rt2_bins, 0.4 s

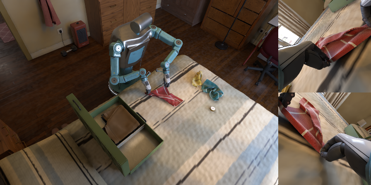R 539 -158 16, 4 -1 -100, 97 -25 4, 0, tips 16 45 122, 21 55 123, 5 55 124. L 612 30 41, 9 -3 -100, -93 34 -9, 0, tips 15 -37 125, 21 -52 126, 5 -51 126. Base. Camera 1235 -1018 1409, -42 45 -79, 66 75 7

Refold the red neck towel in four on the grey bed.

0 128 128 137 127 124 130 255 128 128 128 128 128 128 128 128 128 128 128 128 128 128 128 255 128 128 128 128 128 128 128 128 128 128 128 128
